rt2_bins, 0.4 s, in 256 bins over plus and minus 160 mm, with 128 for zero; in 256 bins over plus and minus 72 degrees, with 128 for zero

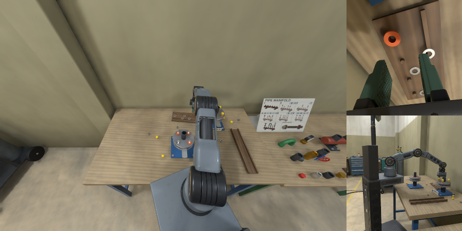R 600 -279 918, -1 1 -100, -84 54 1, 39. Base. Head -21 48. Camera 14 138 1610, 63 -24 -74, -36 -93 0

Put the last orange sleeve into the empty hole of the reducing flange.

0 136 122 111 128 128 129 150 128 128 128 128 128
